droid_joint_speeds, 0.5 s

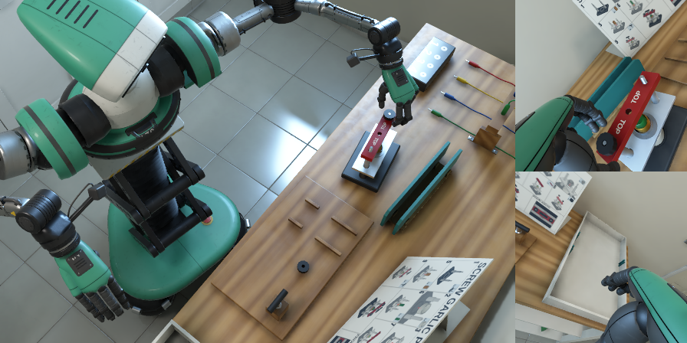R joints 8 116 29 115 104 -72 37, 457 -299 1168, 0 0 -100, 100 0 0, 96, tips 15 -12 123, 21 106 124, 4 106 125, -13 107 122, -28 104 102. L joints 54 91 -29 88 99 -70 -13, 494 521 1048, 1 -1 -100, -98 18 -1, 50, tips 16 -14 124, 23 -79 125, 6 -79 125, -10 -40 61, -22 -39 55. Torso joints 222. Base. Camera 935 -289 2223, -39 32 -86, 65 76 -2

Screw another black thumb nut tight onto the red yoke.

[0.00, 0.00, 0.00, 0.00, 0.00, 0.00, 0.00, 0.00, 0.000, 0.000, 0.000, 0.000, 0.000, 0.000, 0.000, 0.000, 0.000, 0.000, 0.000, 0.000, 0.000, 0.000, 0.000, 0.16, -0.18, 0.13, 0.00, -0.20, -0.27, 0.12, 0.45, 0.000, -0.002, 0.000, 0.000, -0.002, 0.000, 0.000, 0.000, 0.000, 0.000, 0.000, 0.006, 0.001, 0.000, 0.006, 0.000, 0.000, 0.000, 0.000]
